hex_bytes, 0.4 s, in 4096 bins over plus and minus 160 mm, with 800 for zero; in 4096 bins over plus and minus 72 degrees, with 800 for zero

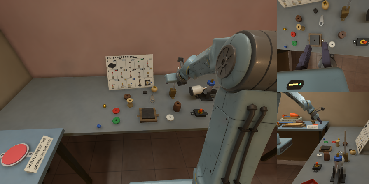R 199 425 578, -20 80 57, 97 6 25, 32. Camera 738, 0 66 75, 100 0 0

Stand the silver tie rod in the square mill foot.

95E9D1BDB6B58E98F48E3
